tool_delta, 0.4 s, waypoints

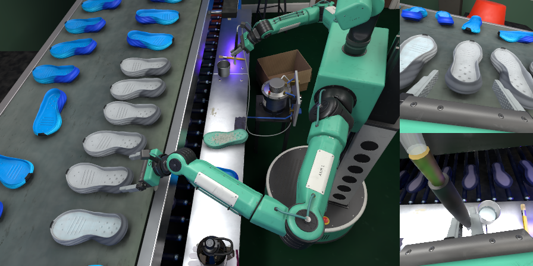R 73 1018 1341, -77 64 1, 0 -2 100, 15. L -322 814 493, -91 40 10, 11 0 99, 110. Base. Camera 1920, -8 78 62, 99 11 0

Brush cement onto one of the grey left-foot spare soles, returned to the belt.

R500500500500500500486 L484499574497501502500 B500500500
